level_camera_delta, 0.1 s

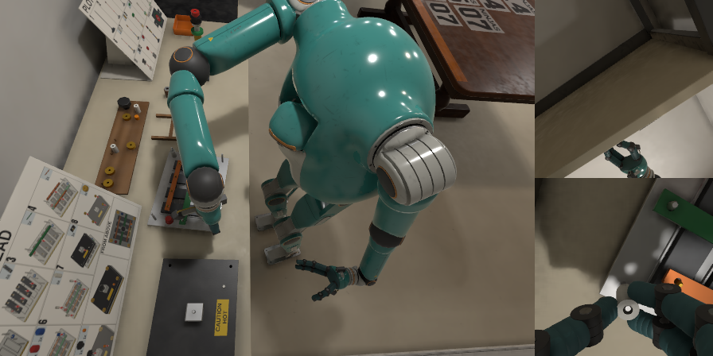R -74 720 265, -3 100 5, -44 -6 90, 5, tips 0 -12 145, 12 11 146, -12 10 147. L 246 934 147, -98 -14 -11, 17 -58 -79, 126, tips 0 75 145, 12 -74 147, -12 -74 147. Base. Camera 1544, 10 86 49, 99 -12 0

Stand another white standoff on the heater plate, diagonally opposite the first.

R500516500500500500495t500506497i500494498m500494498 L500500500 B500500500
